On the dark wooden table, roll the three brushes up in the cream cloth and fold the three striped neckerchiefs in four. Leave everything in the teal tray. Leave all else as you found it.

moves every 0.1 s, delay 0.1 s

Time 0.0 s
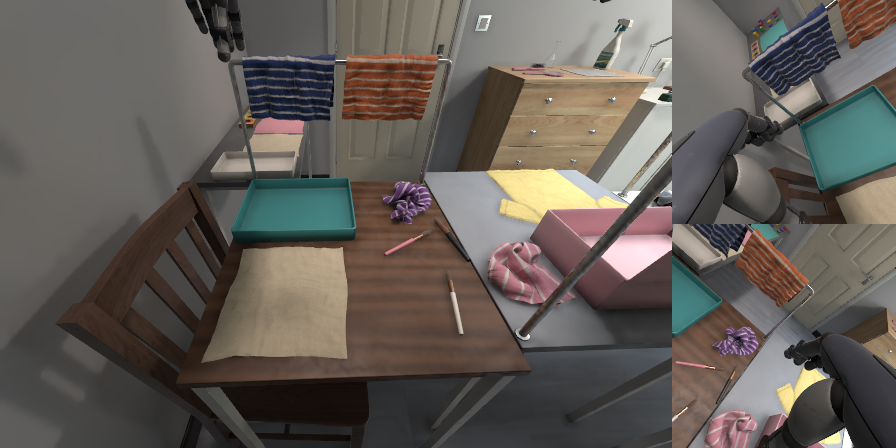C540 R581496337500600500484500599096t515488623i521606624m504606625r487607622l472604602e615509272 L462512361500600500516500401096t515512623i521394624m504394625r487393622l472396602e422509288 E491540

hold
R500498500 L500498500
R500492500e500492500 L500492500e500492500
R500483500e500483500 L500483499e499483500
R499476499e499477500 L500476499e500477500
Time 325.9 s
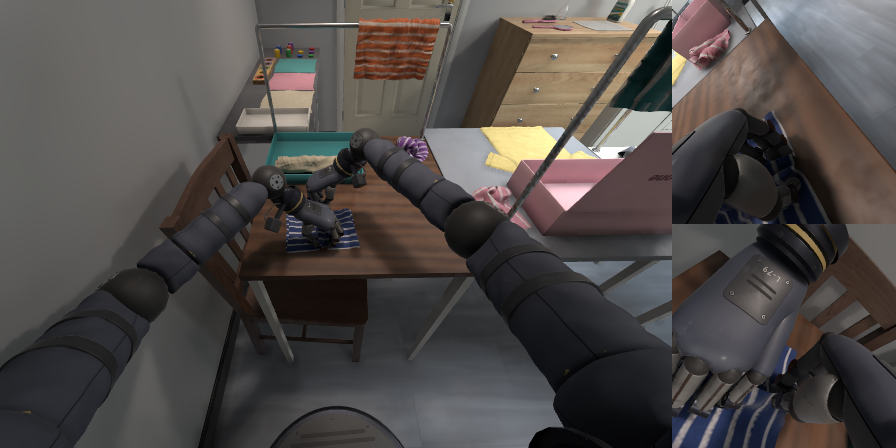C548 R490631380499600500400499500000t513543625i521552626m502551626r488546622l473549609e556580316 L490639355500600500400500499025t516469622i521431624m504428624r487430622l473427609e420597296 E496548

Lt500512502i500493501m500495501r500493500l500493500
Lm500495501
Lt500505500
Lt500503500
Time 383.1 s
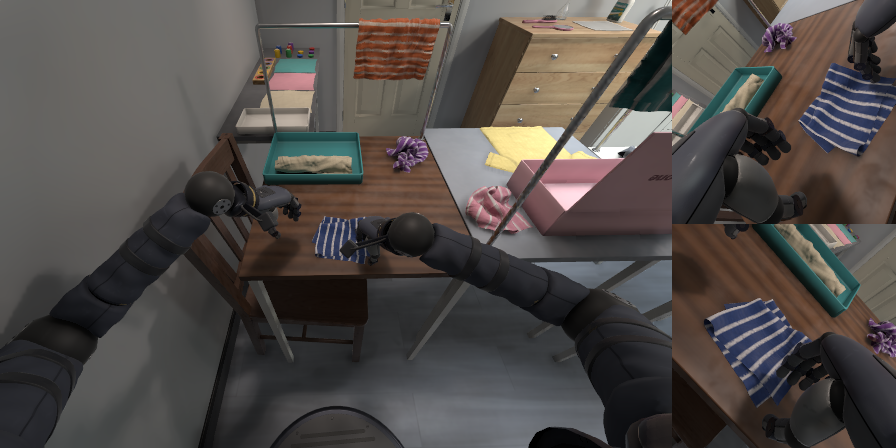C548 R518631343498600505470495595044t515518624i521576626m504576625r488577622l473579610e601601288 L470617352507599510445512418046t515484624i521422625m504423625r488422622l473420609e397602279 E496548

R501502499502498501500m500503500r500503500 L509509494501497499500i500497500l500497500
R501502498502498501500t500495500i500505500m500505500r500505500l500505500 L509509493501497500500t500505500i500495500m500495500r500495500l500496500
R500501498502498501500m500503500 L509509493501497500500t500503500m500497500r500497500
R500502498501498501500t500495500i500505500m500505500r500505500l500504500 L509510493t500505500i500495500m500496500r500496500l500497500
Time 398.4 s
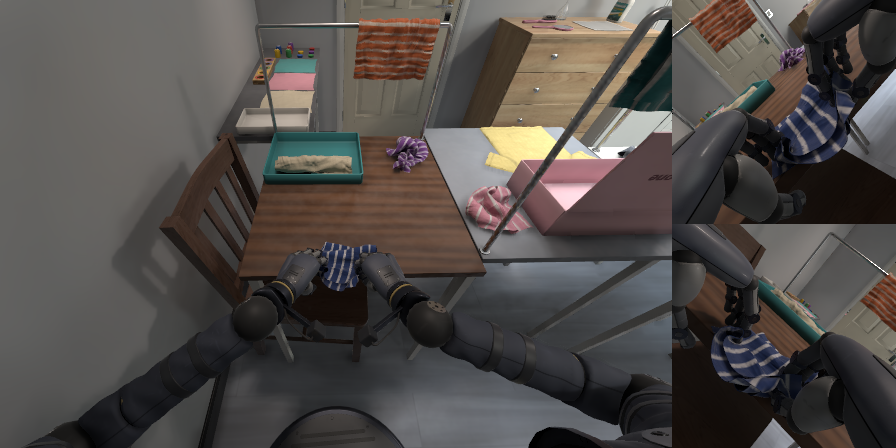C548 R515639332479587545463450578001t516542622i521558624m504557624r488554621l473556610e610611260 L488642332519590540462545419041t515481624i521425625m504425626r487424621l473422609e404624248 E496548

Rt501510496i500493498 L500502498507500497500t500497500i500503500m500504500r500503500l500502500
Rt501509497l500499500 L499502498508500496500t500497500m500501500r500505500l500505500
Rr500499500 L500501498508500496500t500493498i500505499m500503499r500504500l500504500
L500501498508500496500t500499500i500501500m500501500r500504500l500505500
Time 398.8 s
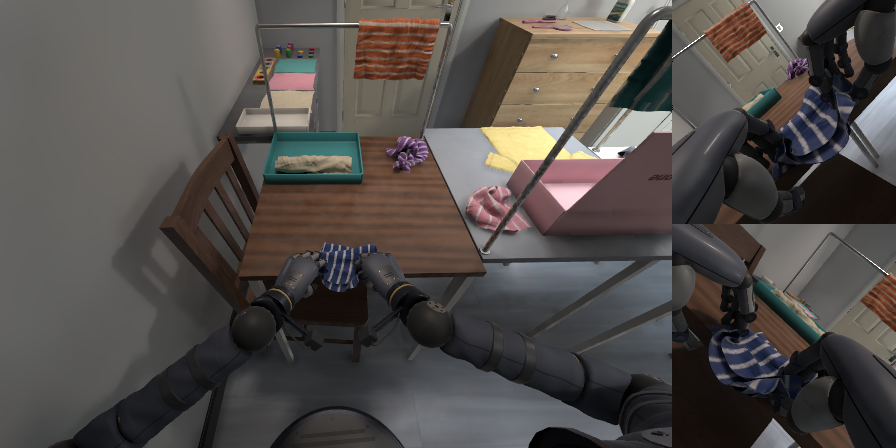C548 R515639332479587545463450578001t516542622i521557625m504557625r488554621l473556610e610611260 L488642332523584548464554423035t515477624i521427625m504427625r487430621l473427609e405625242 E496548

L500501498508500496500t500496500i500503500m500502500r500503500
Rr500499500 L500500498506500497500t500500501m500503500
Lt500497500i500505500m500505500r500503500l500503500
L501499500502499500500t500496500i500505500m500505500
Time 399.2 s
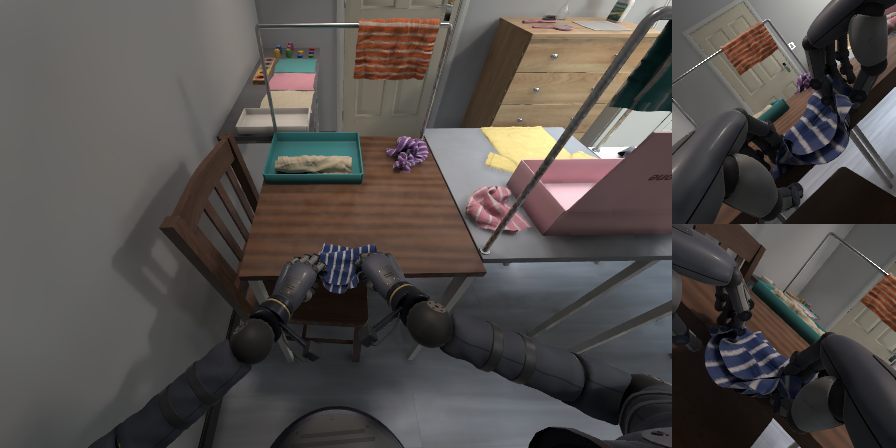C548 R515639332479587545463450579001t516542623i521557625m504557625r488553621l473555610e610611260 L489642331527578556467562429028t515474624i521430625m504430625r488434621l473431609e407627235 E496548

Rl499499500 L501499500t500496500i500505500m500505500r500504500l500505500
Rt501509497 L500499499501500499500t500496500i500505500m500505500
L500498499t500496500i500506500m500505500r500504500l500504500
L500497500498500501500t500496500i500506500m500505500r500503500
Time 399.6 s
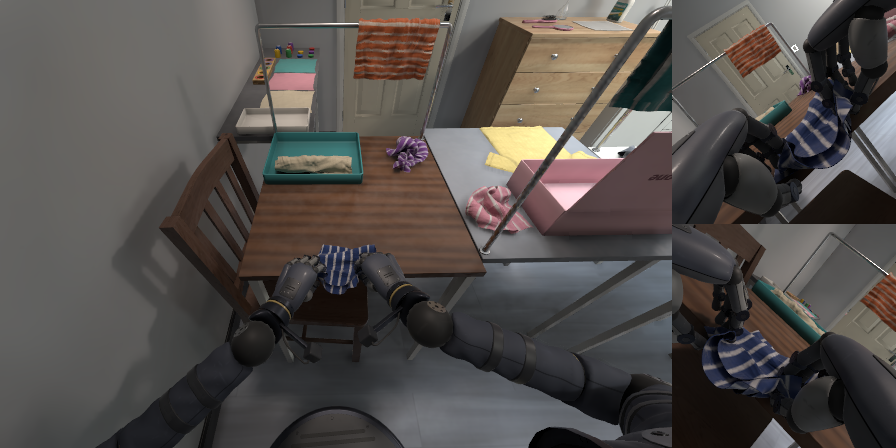C548 R515639332479587545463450578001t516542623i521557625m504557625r488553622l472554610e610611260 L489641331527577558468564430018t515469624i521436626m504436625r488438621l473436609e408628233 E496548

L501496501495500503500t500499500i500502500m500501500r500505500l499504500e492495517
Rr500499500 L501496501493500503500t500494498i500505498m500502499r500505500l499505500e491494521
L501497501492500503500t501488497i500507498m500503499r500505500l500505500e493494520
L501497501493500503500t501486496i500508498m500504499
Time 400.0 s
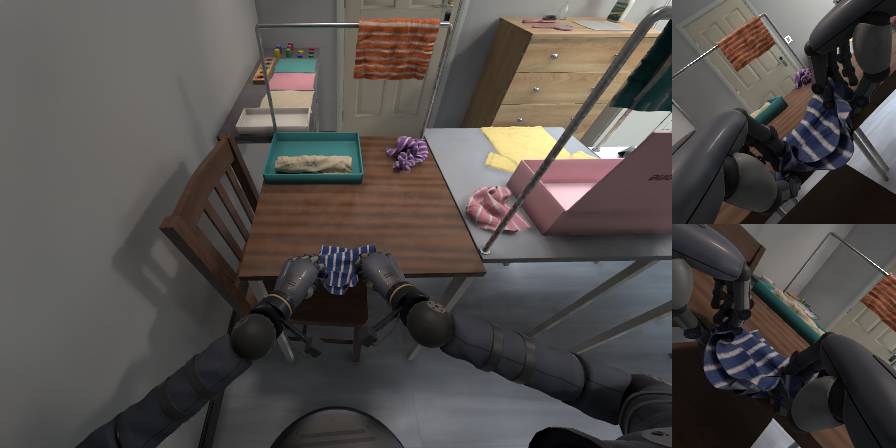C548 R515639332479587545463450579001t516542623i521557625m504557625r488553622l472554610e610611260 L489640331524582552466557425009t515465623i521441625m504440625r488443622l472441609e406626238 E496548

L501497500493500503500
L500498500i499507498m500503499r500501500l500501500
R499499501 L500498500498500501500t500492497m500503499r500501500l500502500
R500493502 L500493502i499508497
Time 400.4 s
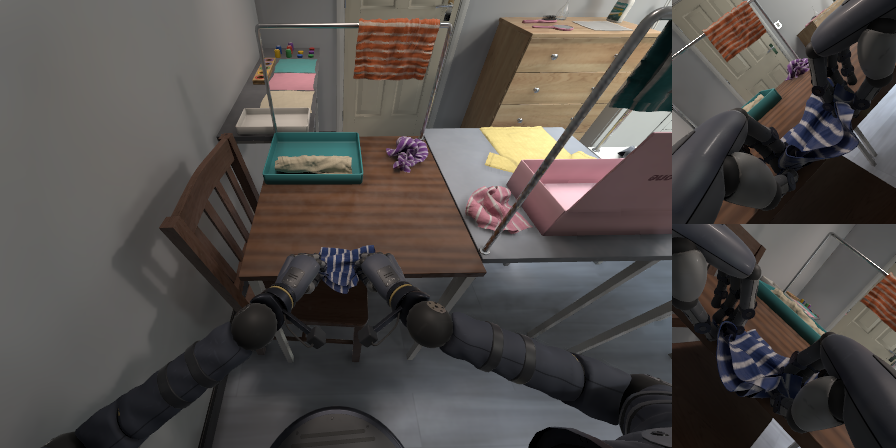C548 R515639332479587545463450579001t516542623i521557625m504557625r488553622l472554610e610611260 L489639331522586545464550421002t516459622i521442625m504442624r488446622l473444609e405625244 E496548

R500486504 L500486505m500503499r500501500
R500483506 L500483507500500501500r500501500
R500483506499500499500 L500483506499499501500
R501483506e502492514 L500483506
